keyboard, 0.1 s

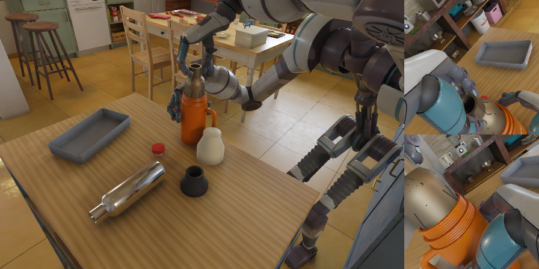R -5 468 759, 35 40 -85, -92 0 -38, 92, tips 21 5 154, 29 120 156, 6 115 155. L -3 302 752, 0 100 -1, 91 0 42, 30, tips 22 -33 153, 34 -84 155, 8 -83 155. Base. Camera 581, 3 60 80, 100 -5 0

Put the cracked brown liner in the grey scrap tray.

R> z4 thumb 0 -4 0 index 0 2 -1 middle 0 3 0 L> r14 x15 thumb 0 -3 -1 index 0 1 0 middle 0 1 -1
